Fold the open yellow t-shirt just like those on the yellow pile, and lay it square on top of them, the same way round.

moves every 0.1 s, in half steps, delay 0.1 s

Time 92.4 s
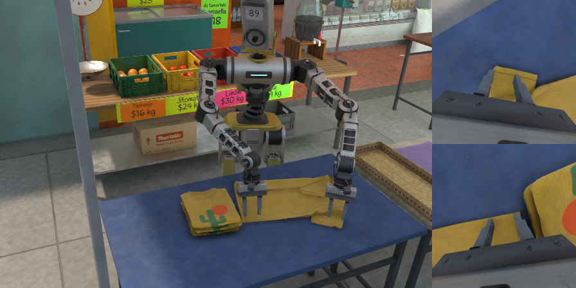C530 R537771583506596471401502485044e490690649 L619770580491596472405500532042e637691661

R500516498 L494520502
R498518498 L494520502
R498518498 L496520504
R500518498 L498520502
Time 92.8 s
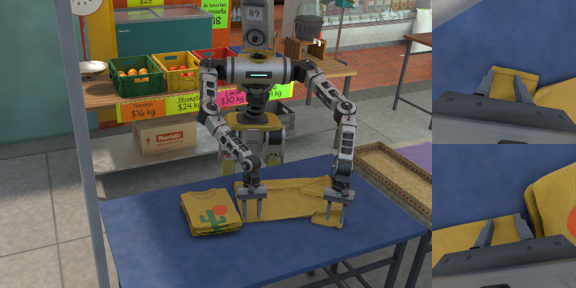C530 R537774583505596472401501485044e492692650 L617774581491596472405500532042e635693661

R502520500 L500520500
R500520500 L500520500
R500512500 L500512500
hold
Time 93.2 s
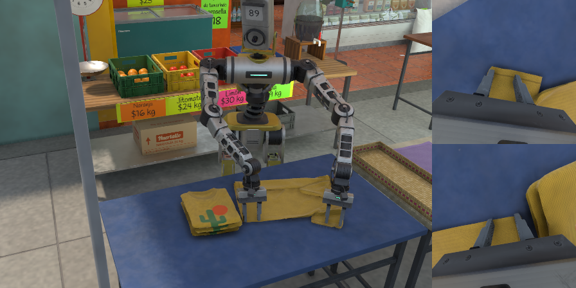C530 R537778583505596471401501485044e494695651 L618778581491596472405500532042e633695661

R498508500500500500500
hold
hold
R500508500500500500494 L500508500500500500495
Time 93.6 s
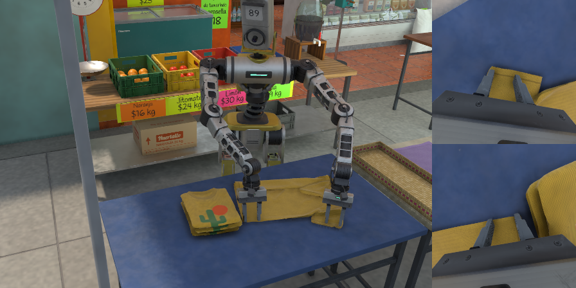C530 R537778583505596471401501485044e494695651 L617778581491595472405500532042e633695661

R502508500500500500490 L500508500500500500490
R504508502
R506508502502500500496 L502508500502500500497
R506508502
